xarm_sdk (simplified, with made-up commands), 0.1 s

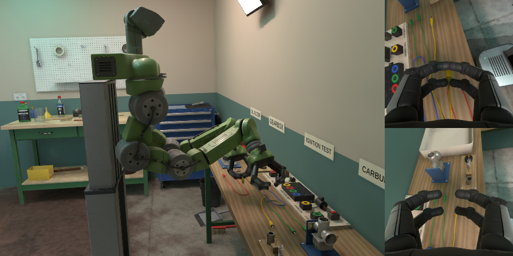R 505 -241 158, 23 -67 -71, -97 -11 -20, 22, tips 18 -19 131, 18 18 130, -18 18 130, -18 -18 130. L 457 22 96, 6 -62 -78, -94 24 -26, 0, tips 18 4 131, 18 -5 132, -18 -9 131, -18 9 131. Base. Camera 147 -1241 585, 8 98 -20, 100 -8 -3
right.set_servo_cartesian([504.8, -240.6, 157.6, -163.9, -42.5, -94.3])
right.set_gripper_position(146)
right.move_thumb(18.4, -19.1, 130.6)
right.move_index(18.4, 18.5, 130.2)
right.move_middle(-18.4, 18.5, 130.2)
right.move_ring(-18.4, -18.4, 130.2)
left.set_servo_cartesian([457.1, 21.7, 96.1, -161.6, -34.5, -114.7])
left.set_gripper_position(0)
left.move_thumb(18.4, 4.0, 131.0)
left.move_index(18.4, -4.6, 131.8)
left.move_middle(-18.4, -8.8, 130.6)
left.move_ring(-18.4, 9.4, 130.6)
base.move(0.0, 0.0, 0.0)

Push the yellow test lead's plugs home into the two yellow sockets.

right.set_servo_cartesian([508.5, -212.0, 111.5, -172.8, -47.7, -82.5])
right.set_gripper_position(149)
right.move_thumb(18.4, -19.1, 130.7)
right.move_index(18.4, 18.7, 130.3)
right.move_middle(-18.4, 18.7, 130.3)
right.move_ring(-18.4, -19.1, 129.7)
left.set_servo_cartesian([458.1, 69.2, 91.2, -160.0, -31.7, -116.6])
left.move_thumb(18.4, -20.8, 106.2)
left.move_index(18.4, 32.3, 91.8)
left.move_middle(-18.4, 26.2, 95.5)
left.move_ring(-18.4, -25.7, 95.5)
base.move(0.0, 0.1, 0.0)
